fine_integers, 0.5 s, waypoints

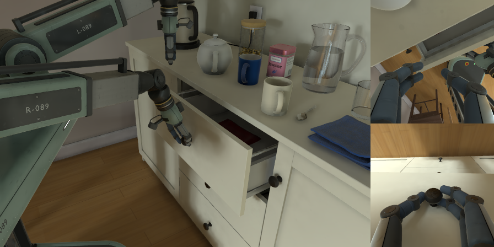R 467 290 681, 39 5 -92, -46 88 -14, 21, tips 0 -20 144, 12 23 147, -12 13 144. L 424 494 906, 0 0 -100, 0 -100 0, 33, tips 0 26 146, 12 -25 147, -12 -25 147. Camera 436 -549 1225, 3 87 -50, 100 -4 0
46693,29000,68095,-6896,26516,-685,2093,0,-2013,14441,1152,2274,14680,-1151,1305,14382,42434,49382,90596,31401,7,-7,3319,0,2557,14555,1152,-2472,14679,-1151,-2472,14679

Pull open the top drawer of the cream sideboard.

36224,23701,68225,-7212,27956,-1184,599,0,1218,12779,1151,-931,13173,-1152,-14,13996,42419,49405,90595,31411,11,-6,3389,0,2588,14562,1151,-2525,14699,-1152,-2525,14699
